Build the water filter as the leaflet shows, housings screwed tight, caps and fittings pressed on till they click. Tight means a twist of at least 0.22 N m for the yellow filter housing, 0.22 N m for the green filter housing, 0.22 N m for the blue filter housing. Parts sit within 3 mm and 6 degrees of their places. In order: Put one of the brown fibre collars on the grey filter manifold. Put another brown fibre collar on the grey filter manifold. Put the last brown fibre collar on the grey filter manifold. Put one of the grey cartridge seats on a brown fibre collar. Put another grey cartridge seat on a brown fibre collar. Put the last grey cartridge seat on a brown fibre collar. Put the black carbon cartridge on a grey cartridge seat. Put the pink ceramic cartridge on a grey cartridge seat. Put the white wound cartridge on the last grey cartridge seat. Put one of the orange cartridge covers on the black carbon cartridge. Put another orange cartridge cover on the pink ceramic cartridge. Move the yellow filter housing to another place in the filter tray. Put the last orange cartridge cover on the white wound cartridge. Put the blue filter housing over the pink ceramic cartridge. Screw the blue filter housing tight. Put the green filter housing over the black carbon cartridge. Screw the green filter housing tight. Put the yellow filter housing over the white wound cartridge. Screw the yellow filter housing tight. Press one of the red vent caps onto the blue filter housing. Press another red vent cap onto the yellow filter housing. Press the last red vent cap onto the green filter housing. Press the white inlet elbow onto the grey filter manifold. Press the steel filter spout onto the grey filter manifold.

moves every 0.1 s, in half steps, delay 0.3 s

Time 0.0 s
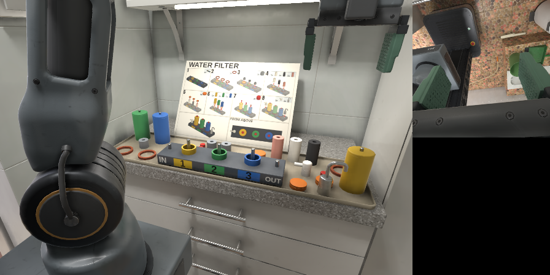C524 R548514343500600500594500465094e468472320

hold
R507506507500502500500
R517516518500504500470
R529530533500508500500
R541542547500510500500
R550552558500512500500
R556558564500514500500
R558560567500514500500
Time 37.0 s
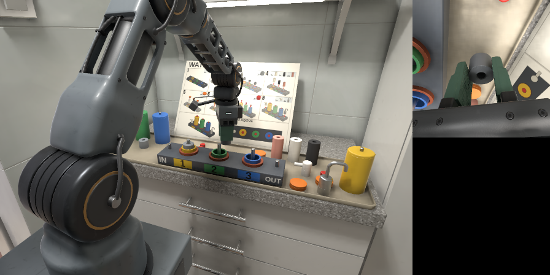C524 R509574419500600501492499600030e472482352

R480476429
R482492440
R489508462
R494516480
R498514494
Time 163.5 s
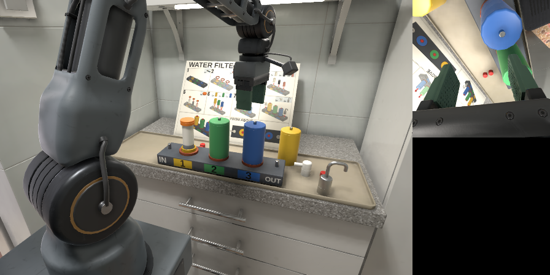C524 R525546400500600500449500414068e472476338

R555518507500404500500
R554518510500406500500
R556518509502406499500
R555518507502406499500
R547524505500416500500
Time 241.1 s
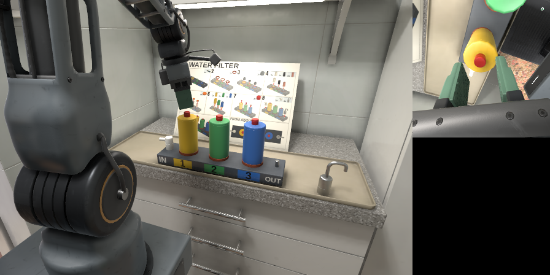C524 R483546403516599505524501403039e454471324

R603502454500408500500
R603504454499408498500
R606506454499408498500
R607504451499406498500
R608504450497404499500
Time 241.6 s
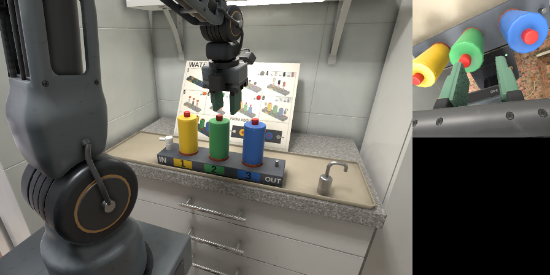C524 R513546390506599515592501460039e458471322

R612504448497402499500
R615504449499400498500
R616504447499398498500
R614512447499400498500
R609532447499404498500
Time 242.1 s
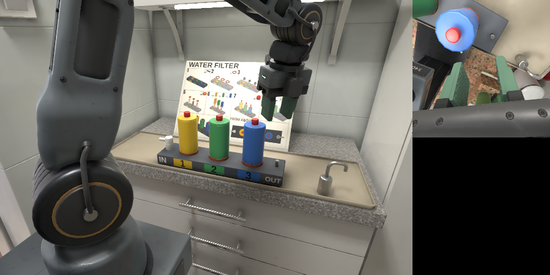C524 R541546377493599514589500545039e475475329

R593554456499420498500
R556576475499452498500
R521582491499480498500
R503568498
R500544500
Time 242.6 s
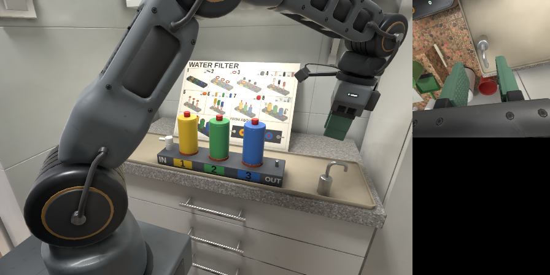C524 R566556366486599506537499593039e496486333

R501520502
R498506501
hold
R500500500
R501506502
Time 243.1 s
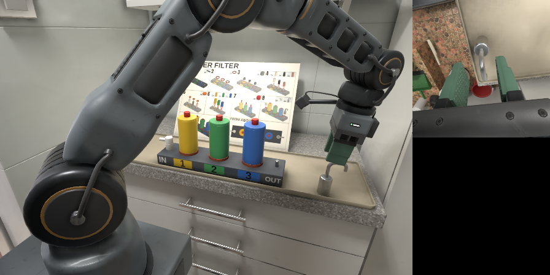C524 R566566366486599505534500594039e499489334

R501518502
R500532500
R502548499501498502500
R502556499
R500552500
R499538498
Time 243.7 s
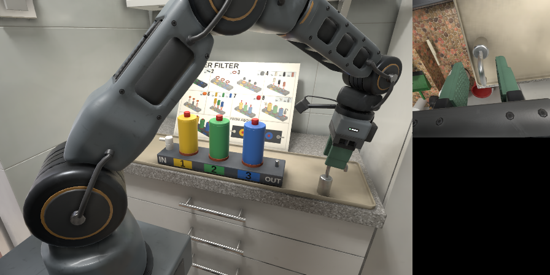C524 R566570366486599505534500594039e501490334

R500528500
R500518500
R500510500
hold
hold
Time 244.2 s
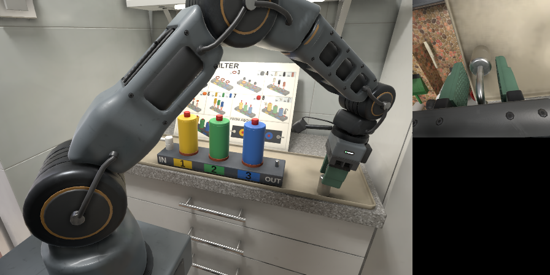C524 R566581366486599506534500594039e504493335

R500500500500500500461
hold
hold
hold
hold
hold
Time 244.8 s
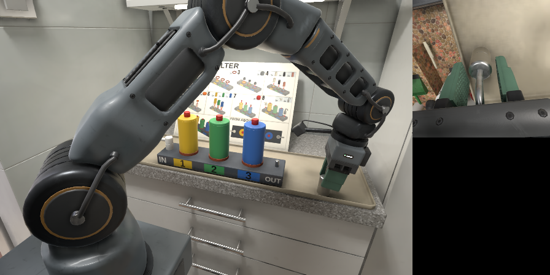C524 R566582366486599506534499594031e504493335

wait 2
R492484505
R483468514
R464454526
R448450537
R434448548
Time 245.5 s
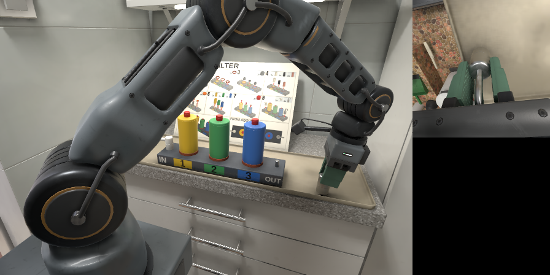C524 R565580366486599506534499594025e503493335

R429452552
R434458548
R443466540
R458474530
R473482520
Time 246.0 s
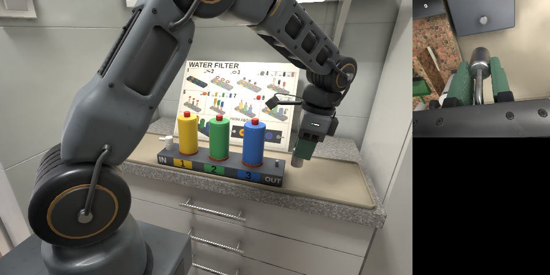C524 R550568377486599505534500594025e492484336

R487490509
hold
R500500500
hold
hold
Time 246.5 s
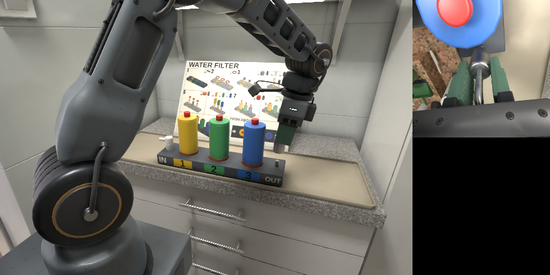C524 R542563383486599506534500594025e484481337

hold
R500510500
R500522500497500499500
R500528500
R500526500
R499522498
R500518500
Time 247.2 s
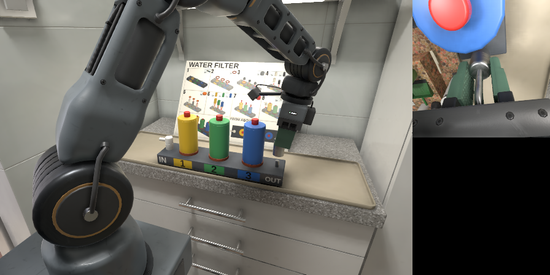C524 R542566383486599504534501594025e486482338

R500514500
R500514500
R500516500
R500520500
R500522500
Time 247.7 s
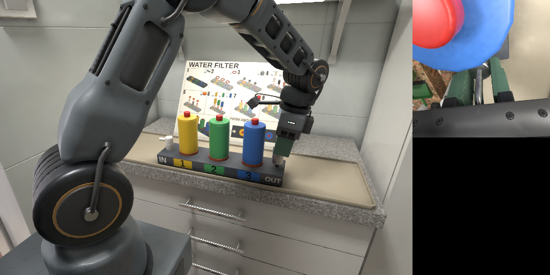C524 R542571383486599504534501594025e487482338

R500520500
R500528500
R500534500
R500534500
hold
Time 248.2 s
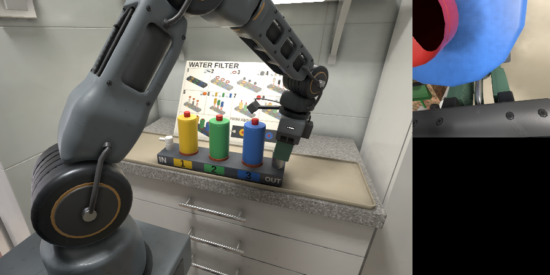C524 R542574383486599505534500594025e488483339

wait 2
R500522500
R500512500
R500504500
R500496500
R500494500
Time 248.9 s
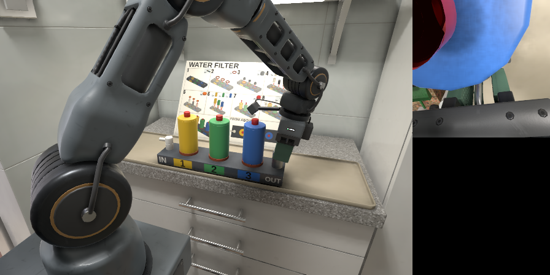C524 R542574383486599505534500594025e488484339

hold
hold
R500494500498500501510
hold
hold
hold
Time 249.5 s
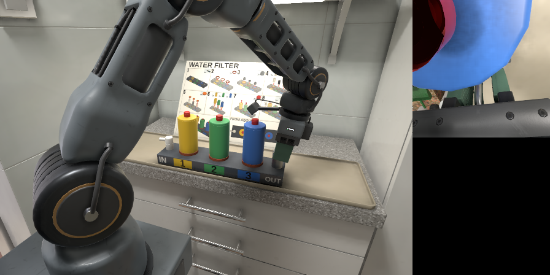C524 R542574383486599505534500594025e488483339

hold
R500502500500500500500
R500492500
R499474498
R501450497
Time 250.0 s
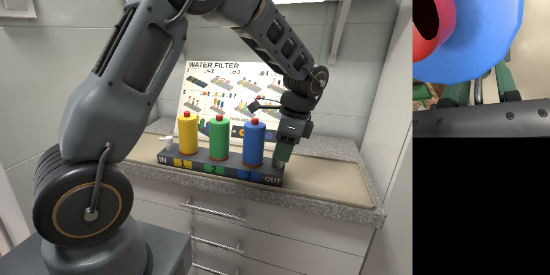C524 R542573383485599505534500594035e488483339

R504430492499500498500
R510416486498500497540
R518410476498500494540
R525410465496500491540
R531414453495500489540
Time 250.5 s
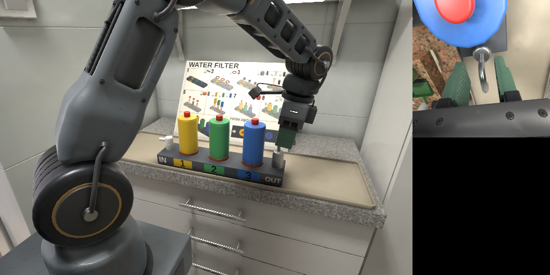C524 R543559381487599504534500594035e484480336

R533422452495500489536
R531436456495500489500
R523452466496500491500
R518466476498500494500
R512478485498500497500
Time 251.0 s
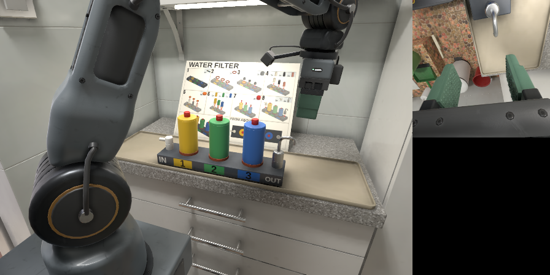C524 R550540371495600501534500594067e479477331

hold
hold
hold
hold
hold
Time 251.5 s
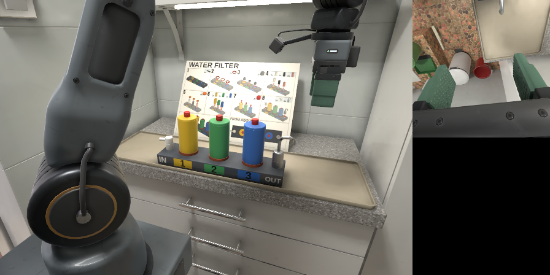C524 R553533367499600500534501594080e478476329

hold
hold
hold
hold
hold
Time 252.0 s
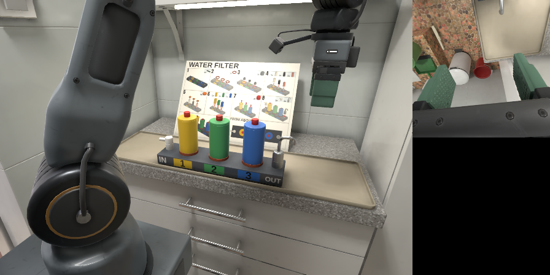C524 R553533367499600500534501594080e478476329

hold
hold
hold
hold
hold
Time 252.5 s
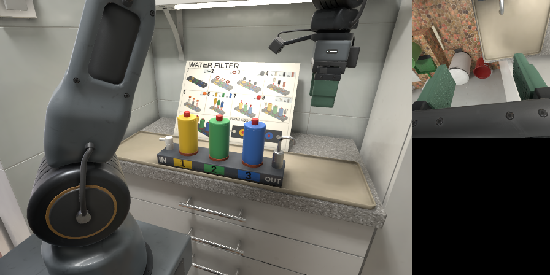C524 R553533367499600500534501594080e478476329

done
